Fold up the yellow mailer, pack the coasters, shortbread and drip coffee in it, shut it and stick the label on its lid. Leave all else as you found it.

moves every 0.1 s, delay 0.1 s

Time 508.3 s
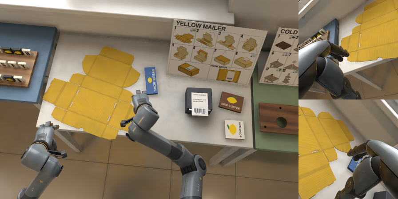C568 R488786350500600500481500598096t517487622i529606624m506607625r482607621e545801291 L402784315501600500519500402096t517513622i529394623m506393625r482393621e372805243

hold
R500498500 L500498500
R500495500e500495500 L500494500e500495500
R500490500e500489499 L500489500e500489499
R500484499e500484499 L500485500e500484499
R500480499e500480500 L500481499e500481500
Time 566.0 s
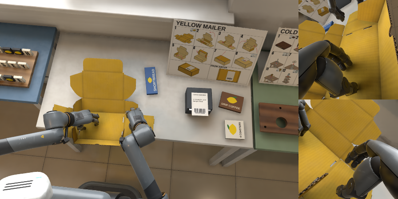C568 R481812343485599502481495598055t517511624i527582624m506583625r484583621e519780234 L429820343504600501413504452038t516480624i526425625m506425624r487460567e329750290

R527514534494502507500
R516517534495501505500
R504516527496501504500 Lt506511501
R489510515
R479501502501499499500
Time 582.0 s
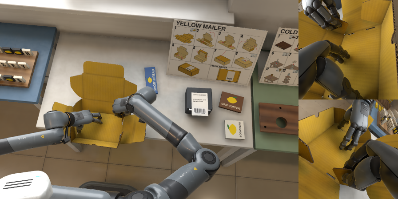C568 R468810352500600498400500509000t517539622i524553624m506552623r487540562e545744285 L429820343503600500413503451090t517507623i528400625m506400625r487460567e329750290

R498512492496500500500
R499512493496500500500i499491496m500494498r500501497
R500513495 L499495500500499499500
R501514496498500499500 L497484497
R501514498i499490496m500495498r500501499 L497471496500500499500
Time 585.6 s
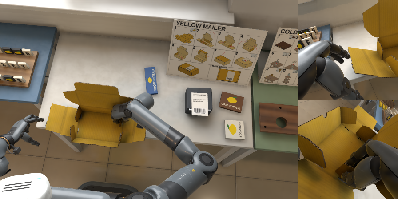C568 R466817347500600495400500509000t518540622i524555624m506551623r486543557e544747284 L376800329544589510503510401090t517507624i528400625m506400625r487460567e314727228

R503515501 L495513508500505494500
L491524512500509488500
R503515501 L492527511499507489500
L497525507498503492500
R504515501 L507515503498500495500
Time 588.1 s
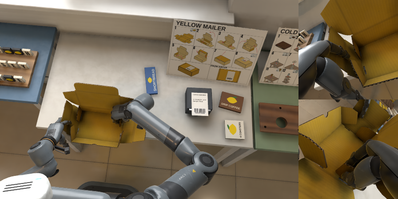C568 R466817347499600496400500509000t518540622i524555624m506551622r486543556e544747283 L405804328522597507507506400090t517507624i528400625m506400625r487460567e329762239

L478482506500508487500e467453491
L478484506500506489500e462439505
L477485506500505490500e466433509
L473485506500506490500e477435503
L468486507501505490500e487444494
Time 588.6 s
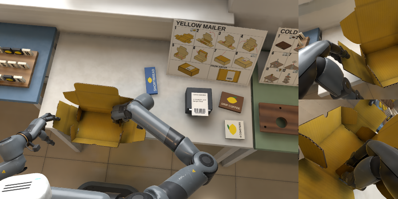C568 R466817347499600496400500509000t518540622i524555624m506551622r486543556e544747283 L393795330541591505497507400090t517507624i528400625m506400625r487460567e313736239

L464495507501502492500
L463507507501500495500
L466519507502499495500
L474524506501499496500
L487516505500499498500
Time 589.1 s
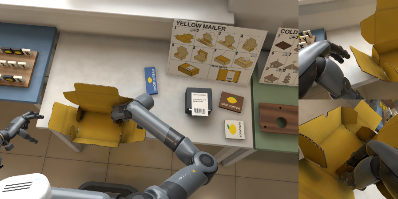C568 R466817347499600496400500509000t518540622i524555624m506551622r486543556e544747283 L375796332553585507495511401090t517507624i528400625m506400625r487460567e310718235

hold
hold
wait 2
L500502503
L500502504
hold
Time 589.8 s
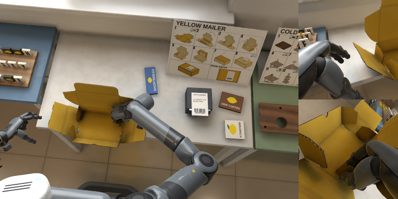C568 R466817347499600496400500509000t518540622i524555624m506551622r486543556e544747283 L373799332554584507495511401090t517507624i528400625m506400625r487460567e310720235

hold
L505512504499500499500
L511522505499501499500
L510524504499501498500
L508522503498501497500
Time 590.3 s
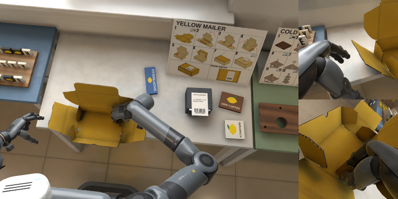C568 R466817347499600496400500509000t518540622i524555624m506551622r486543556e544747283 L375803333555584506495511401090t517507623i528400625m506400625r487460567e311725237

L513512501
L520503500499500499500
L527500499500500500500
L530500500500500503500
L531503499499500507500
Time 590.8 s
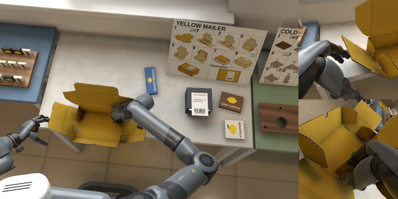C568 R466817347499600496400500509000t518540622i524555624m506551622r486543556e544747283 L386808332557582505494510401090t517507624i528400625m506400625r487460567e314737236

L531505499499500511500e511527503
L529505500499498513500e515531503
L526504500499495514500e520535501
L523503500499493514500
L520502501499492514500
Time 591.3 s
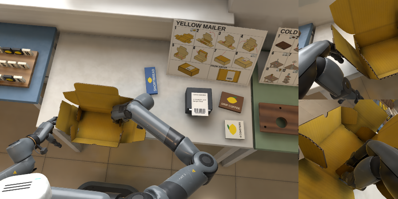C568 R466817347499600496400500509000t518540622i524555624m506551622r486543556e544747283 L401810330537593506498507400090t517507624i528400625m506400625r487460567e324755237

L516502502499491514500
L513503503499491514500
L511502502499491514500
L510502501499491513500e524522516
L506502502499495508500
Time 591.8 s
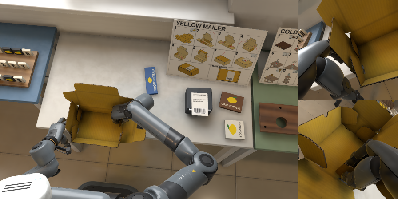C568 R466817347499600496400500509000t518540622i524555624m506551622r486543556e544747283 L408810329513599509512507401090t517507624i528400625m506400625r487460567e336768241

L502502503499499503500
L500502503499500501500
hold
L501502504
L502502509500499502500
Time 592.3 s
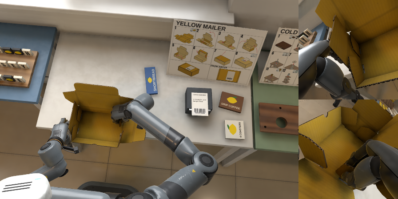C568 R466817347499600496400500509000t518540622i524555624m506551622r486543556e544747283 L409810329506599509516508402090t517507624i528400625m506400625r487460567e339772244

L503502514502498504500
L505502516502497504500
L505502516502497504500
L505502517502498504500
L504503516502498504500t501498501
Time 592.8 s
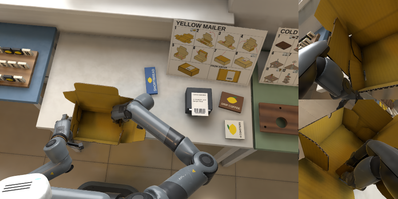C568 R466817347499600496400500509000t518540622i524555624m506551622r486543556e544747283 L410810334500599513520512403092t516508623i528400625m506400625r487460567e344775249

L503503512t501497501
L501502506500499501500
hold
hold
R503515500 L501499505505502501500
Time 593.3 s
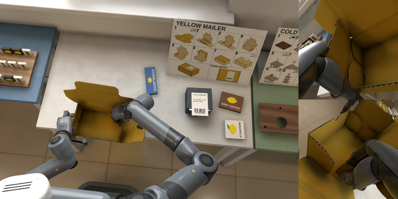C568 R466817347499600496400500509000t518540622i524555624m506551622r486543557e544747283 L411810338496599515521515403090t517506624i528400625m506400625r487460567e347777252

L502496507511504502500t501499500
L502495506513504503500
L504494505512504502500e490494500
L508494502512505502500
L511494500511506502500
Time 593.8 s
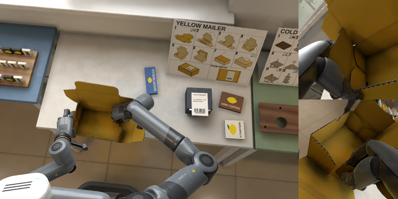C568 R466817347499600496400500509000t518540622i524555624m506551622r486543557e544747283 L412807340495594533515533407090t517507623i528400625m506400625r487460567e343775251

L509496499507504501500
L506499501t502497501
hold
hold
L512502504496507499500
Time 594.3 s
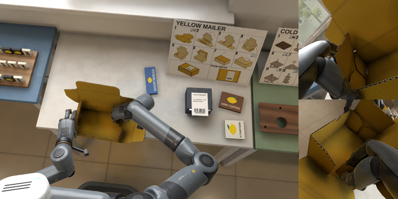C568 R466817347499600496400499509000t518540622i524555624m506551622r486543556e544747283 L414805340494590543510544411092t516508623i528400625m506400625r487460567e341774250

L520504505492513499500t503496502
R503514500495500499500 L523504505490516500500
L520505504489516501500
L515508504489514504500t502497501i500503501
L511511505488512507500t500495501i500505501m500503500r500500498
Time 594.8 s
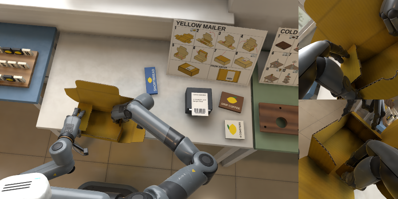C568 R466817347499600495400500509000t518540622i524555624m506551622r486543557e544747283 L422806341502595532491532406091t517507624i529399624m506400625r487460567e340773256

L506514505487510509500r500500497
L502516505487508511500t500494501i500503500m500506500e502498526
L499513504491505508500t500495501i500502500m500506501r500500497
Lt500494501i500502500m500506501r500500497
Lt500496501m500504501
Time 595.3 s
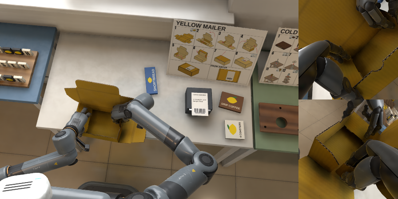C568 R466817347500600495400500509000t518540622i524555624m506551622r486543557e544747283 L424810341491598515472512405085t517504624i528404625m506401624r487460564e341772268

L499505503t500498501r500499498
L498505503498501500500t499500500i500499500m500502500
L493505503495506501500t500499500i500498500r500499500
L487505502491512502500t500498500r500500502
L484505502491515501500t499500500
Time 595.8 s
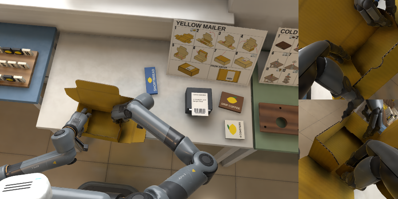C568 R466817347500600495400500509000t518540622i524555624m506551622r486543557e544747283 L423811341491599513468509406086t517505624i528404625m506401624r487459561e339771269

L485504500493517500500r500501502
L486503499495517499500r500500502
L487503498496517499500
L487503499496518499500m500502501
L488503499497518498500r500500501
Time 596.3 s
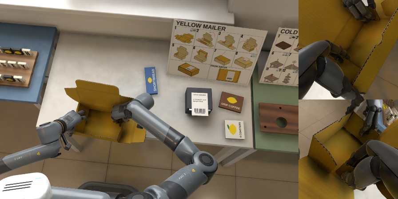C568 R466817347500600495400500509000t518540622i524555624m506551622r486543557e544747283 L416812340494600505439500420087t517506624i528403625m506400624r487459564e327758271

L489503499497517498500t500501499i500497499m500500501r500501503
L490503500498517498500m500501500
L493502502499514499500m500502500
L496502502499507500500t500501500i500499500m500504500
hold
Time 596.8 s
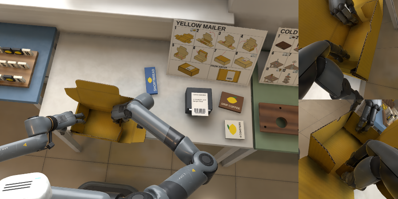C568 R466817347500600495400500509000t518540622i524555624m506551622r486543557e544747283 L411812339498600505417501444091t516506623i528401624m506396624r487460567e319744275

Lm500506500
R500501502500500500500 L500501502500500500500
Lm500507501
hold
Lm500505501
